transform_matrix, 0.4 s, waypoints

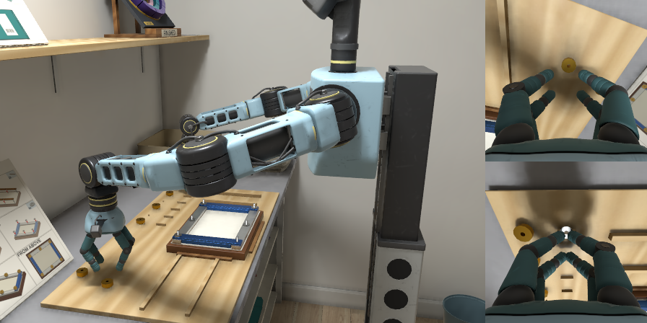R 553 -301 857, 0 4 -100, -100 0 0, 2, tips 18 -9 132, 19 10 132, -19 6 130, -19 -6 130. L 548 296 886, -1 0 -100, 97 26 -1, 35, tips 18 25 131, 19 -26 131, -19 -25 131, -19 25 131. Base. Camera 56 1143 1403, 20 -94 -29, -98 -21 0
right matrix: -0.001 -1.000 -0.004 0.553 -0.999 0.001 0.042 -0.301 -0.042 0.004 -0.999 0.857; gripper: 0.002; thumb: 0.018 -0.009 0.132; index: 0.019 0.010 0.132; middle: -0.019 0.006 0.130; ring: -0.019 -0.006 0.130
left matrix: -0.262 0.965 -0.011 0.548 0.965 0.262 -0.002 0.296 0.001 -0.011 -1.000 0.886; gripper: 0.035; thumb: 0.018 0.025 0.131; index: 0.019 -0.026 0.131; middle: -0.019 -0.025 0.131; ring: -0.019 0.025 0.131
base: 0.000 0.000 0.000

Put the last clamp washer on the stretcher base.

right matrix: -0.001 -1.000 -0.005 0.553 -0.999 0.000 0.045 -0.301 -0.045 0.005 -0.999 0.855; gripper: 0.000; thumb: 0.018 0.001 0.127; index: 0.019 -0.005 0.125; middle: -0.019 -0.005 0.125; ring: -0.019 0.005 0.125
left matrix: -0.262 0.965 -0.004 0.549 0.965 0.262 -0.001 0.296 0.000 -0.004 -1.000 0.867; gripper: 0.034
